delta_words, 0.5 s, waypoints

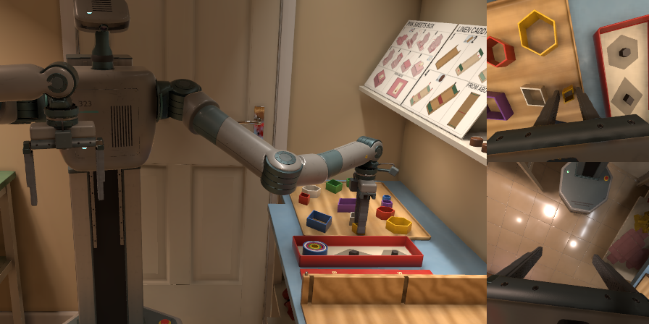R -375 420 1045, 0 100 0, 95 0 32, 128. L 398 665 1483, 0 100 0, -2 0 -100, 42. Base. Camera 694, 1 30 95, 100 -4 0

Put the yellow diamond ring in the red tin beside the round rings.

R tipaway 0 L up 12 tipaway 0 close 23 B500500500
